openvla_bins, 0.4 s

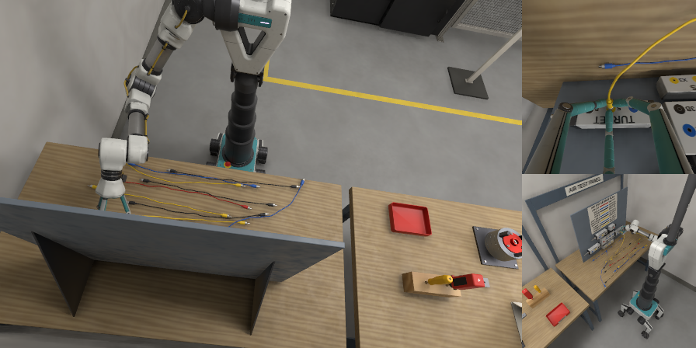R -519 197 994, -22 92 33, 83 35 -43, 13, tips 0 -10 201, 10 7 197, -13 8 199. Base. Camera 1964, 13 -44 -89

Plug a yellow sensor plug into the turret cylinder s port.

128 131 127 128 128 128 0 128 128 128 128 128 128 128 128 128 128 128 128
